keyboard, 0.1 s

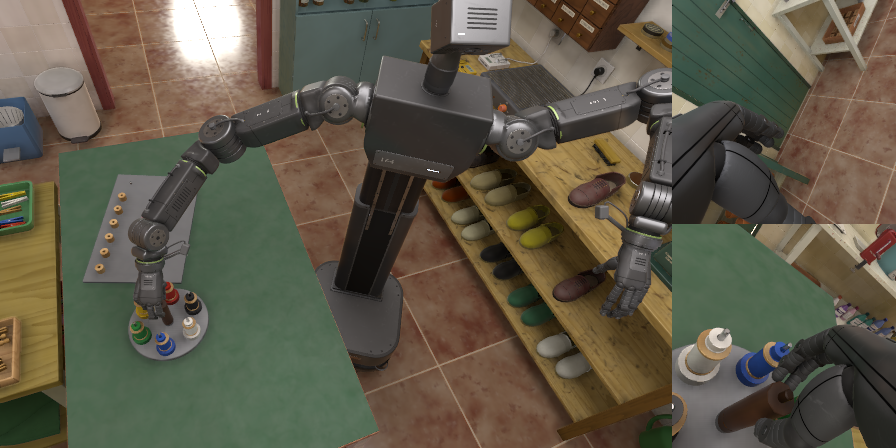R -317 1038 488, -1 100 2, 4 2 -100, 33, tips 13 17 104, 20 62 105, 5 62 105, -8 34 55, -18 33 49. L 640 713 420, 0 100 0, 18 0 98, 81, tips 13 10 103, 18 -89 104, 3 -90 105, -11 -90 102, -24 -88 86. Base. Camera 1156, 10 79 60, 99 -12 0

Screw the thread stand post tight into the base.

R> d1 f1 q7
